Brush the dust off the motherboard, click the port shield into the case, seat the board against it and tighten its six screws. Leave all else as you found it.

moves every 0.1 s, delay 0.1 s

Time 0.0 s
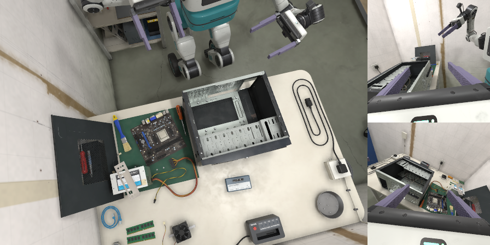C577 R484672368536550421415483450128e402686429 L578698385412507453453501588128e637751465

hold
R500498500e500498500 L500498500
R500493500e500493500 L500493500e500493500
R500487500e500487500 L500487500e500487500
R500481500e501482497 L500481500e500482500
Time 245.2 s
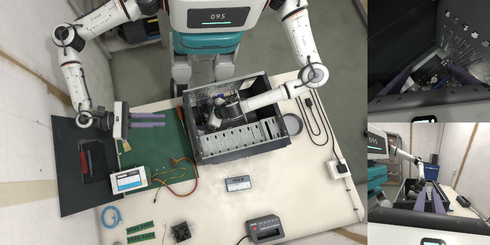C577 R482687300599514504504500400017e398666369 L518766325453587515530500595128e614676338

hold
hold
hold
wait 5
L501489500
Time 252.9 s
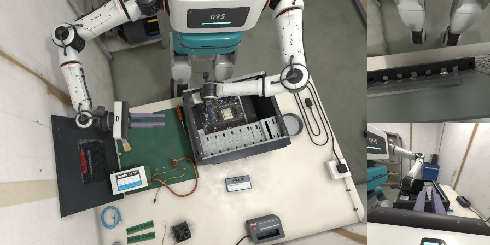C577 R482687300599514504504500400017e398666369 L523767344495599516597501525000e594667331

L505502498
L505502498
L504500499
L502498500
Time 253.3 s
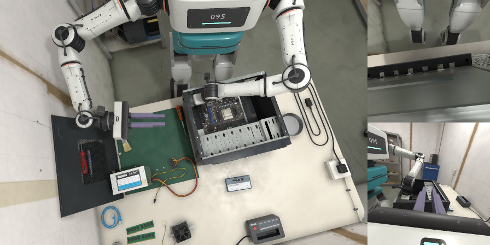C577 R483687300599514504504500400017e398666369 L525767343495599516597500525000e595667331

L498497501
L496498503
L496500504
L497501503
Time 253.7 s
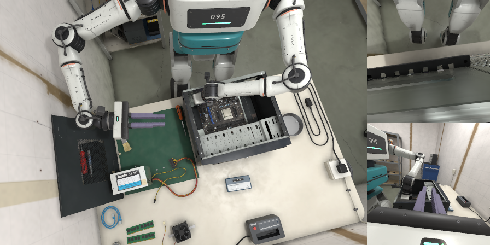C577 R482687300599514504504500400017e398666369 L524767344496599516597500525000e594667331

L498502502
L499503500
hold
L500502500
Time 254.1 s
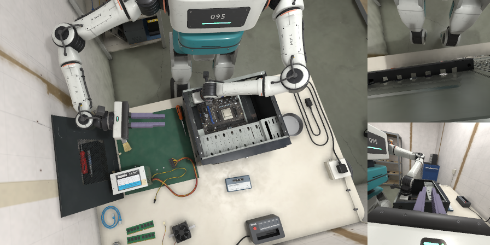C577 R483687300599514504504500400017e398666369 L523767345496599516597500525000e593667331

hold
hold
L501502499
L502502498
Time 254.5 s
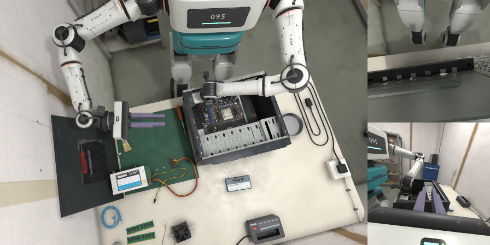C577 R482687300599514504504500400017e398666369 L523767345496599516597500525000e594667331

L502502497
L502501496
L503502495
R500500500 L503502495
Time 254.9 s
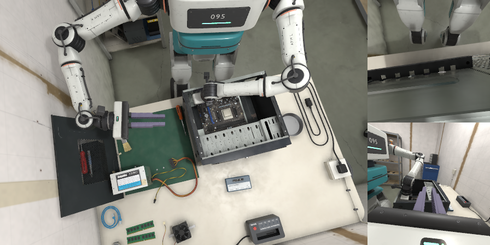C577 R482687300599514504504500400017e398666369 L524767344496599517597500525000e594667331

L503502495
L502502495
L502502496
L502501497
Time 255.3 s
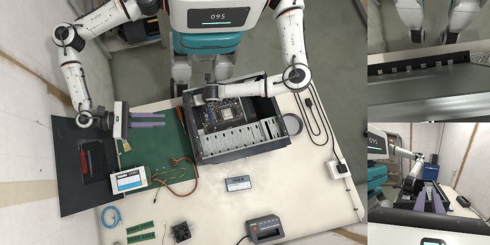C577 R483687300599514504504500400017e398666369 L525767342496599517597500525000e595667331

L502501497
L502501496
L502499497
L502497498
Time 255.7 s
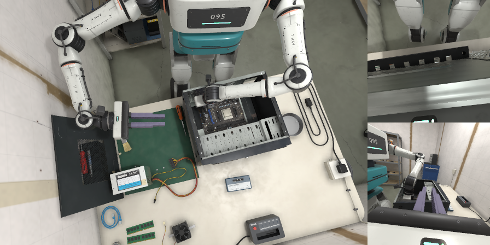C577 R482687300599514504504500400017e398666369 L526767341496599516597500525000e596667331

L500495499
L500492497
L502488488
L503487479
